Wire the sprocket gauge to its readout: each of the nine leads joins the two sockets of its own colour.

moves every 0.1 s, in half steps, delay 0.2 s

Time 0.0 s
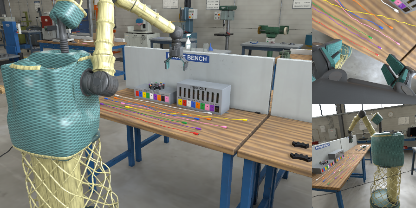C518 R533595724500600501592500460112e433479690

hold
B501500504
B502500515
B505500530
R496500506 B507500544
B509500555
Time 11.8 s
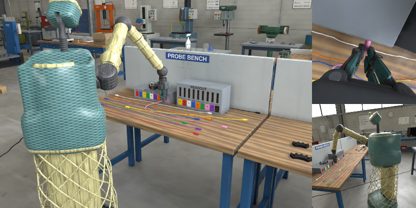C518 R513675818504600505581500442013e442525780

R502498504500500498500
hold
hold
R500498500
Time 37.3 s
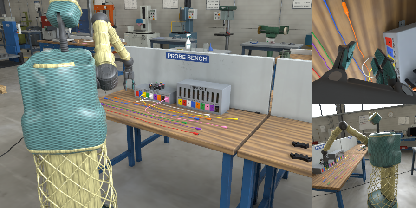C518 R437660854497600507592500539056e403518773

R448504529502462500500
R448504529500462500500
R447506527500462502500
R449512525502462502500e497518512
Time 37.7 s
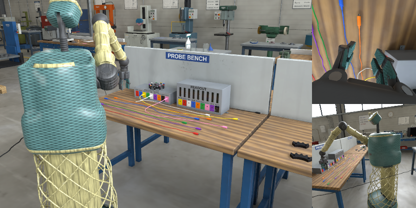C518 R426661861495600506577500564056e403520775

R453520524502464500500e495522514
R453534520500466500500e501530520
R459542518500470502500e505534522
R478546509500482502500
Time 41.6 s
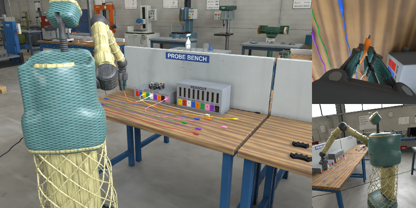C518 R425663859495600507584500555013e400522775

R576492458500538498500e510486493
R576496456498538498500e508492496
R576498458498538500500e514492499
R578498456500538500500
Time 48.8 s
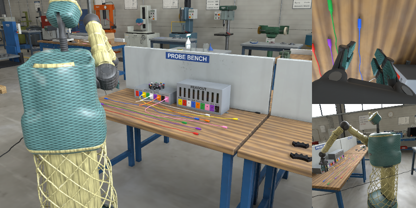C518 R402661859494600506574501568056e389520771

R451552517500476502500e493544526
R480548509
R496532502
R502514498
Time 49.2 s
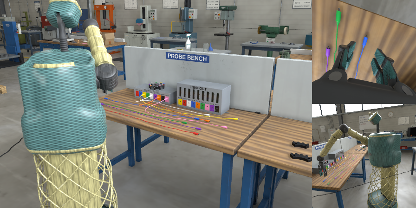C518 R389669864493600504559501581056e386528775

R502502498502500500500
hold
hold
hold
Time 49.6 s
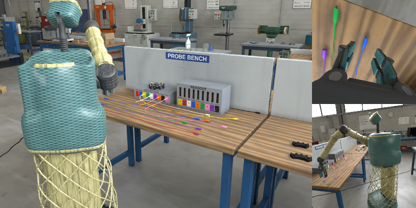C518 R389673864493600505558500582056e386531777

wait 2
R500520496500500500468
R500542494
R500554494
R500548496
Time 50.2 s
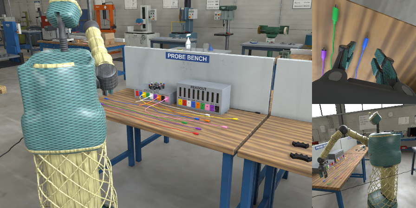C518 R389676864493600505558500582050e386532778

R500534498
R500520500
hold
hold
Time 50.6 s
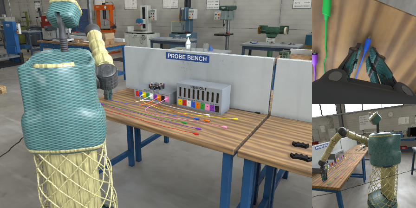C518 R389685863493600505558500582024e387538781

R500504500500500500476
hold
hold
hold
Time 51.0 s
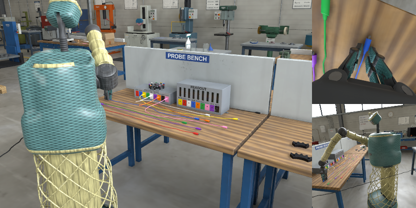C518 R389686863493600505558500581014e387538781

hold
hold
R502478500500502500500e493486490
R506454498500506500500e489470481
R516438497500518500500
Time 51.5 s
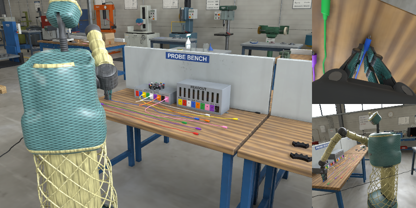C518 R389686863493600505558500582013e388538782

R526438493500530500500e503458476
R534444496500538500500e515458479
R538448494498540500500
R540454492498538500500
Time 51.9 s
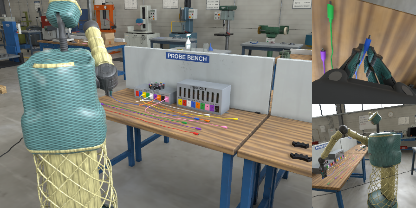C518 R391676863493600506565500576013e387531777

R540462492500538498500
R546470492500538498500
R552478493500538500500e522480495
R557484491500538500500e530480498
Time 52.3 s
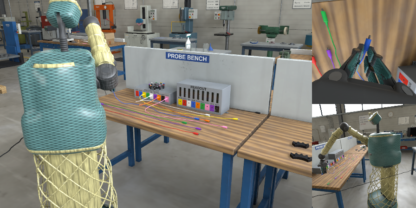C518 R401665861495600508586500551013e387524773

R559488489500538500500e516490499
R559492489498538500500
R561494489498538498500
R563498489500538498500
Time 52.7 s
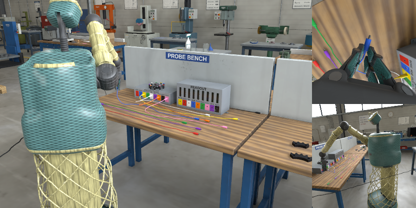C518 R413661860497600509597501524013e391520772

R565500487500538500500
R565502487500538500500
R563504489500538498500e502512508
R561506489500538498500e497516510
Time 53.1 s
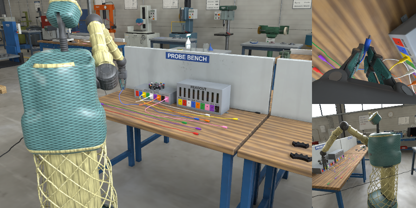C518 R427660857500600508600501496013e393520772

R559508489500538500500
R559512489500540500500
R559522489500538500500
R551536491498534498500
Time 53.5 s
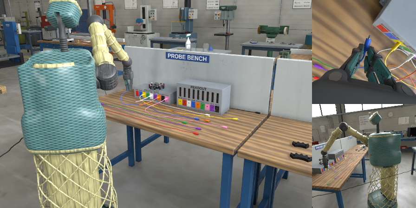C518 R440662855502600508595501468013e395523775

R540548492498530498500
R524548495500518498500
R508542496e507524516
R500522498502502500500e499516510
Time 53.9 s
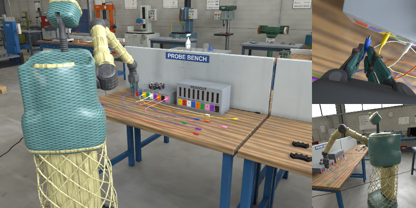C518 R451669853504600506583500444013e397529780

hold
R498498500
hold
hold
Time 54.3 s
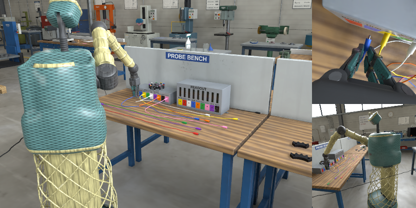C518 R452675853504600507581500442013e398533782

hold
hold
hold
hold
R504500506
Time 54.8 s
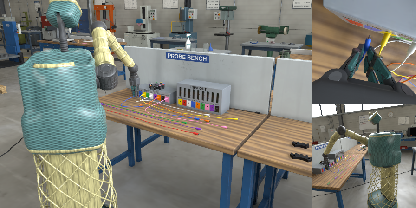C518 R452675853504600507581500442013e398533782

R507500514498498500500
R507500514
R507500512
R509500513502500500500
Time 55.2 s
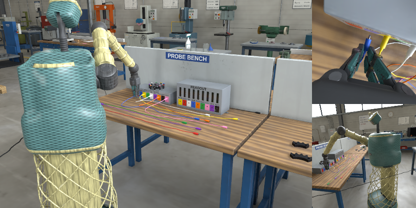C518 R453675855504600506582500442013e398534783

R511500515
R513500517504500498500
R513500519
R511498517
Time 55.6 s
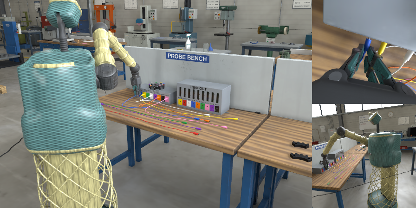C518 R455675857504600506582500442013e400535784

hold
R504498508
R500498504502500498500
hold
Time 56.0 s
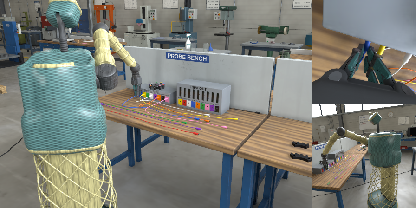C518 R456675858504600506582500442013e401536784

R500498502
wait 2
R498498500500500500500
R496498498
hold
